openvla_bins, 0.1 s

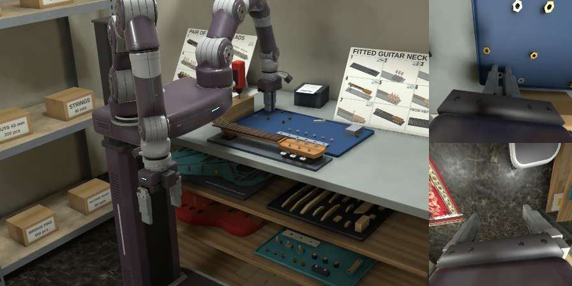R -134 169 1374, 5 92 39, 63 -33 70, 94. L 228 -148 2221, 5 92 39, -74 29 -60, 15. Base. Camera 767, -5 -92 -39

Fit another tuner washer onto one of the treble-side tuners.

128 128 128 128 128 128 255 130 130 123 128 128 128 39 128 128 128
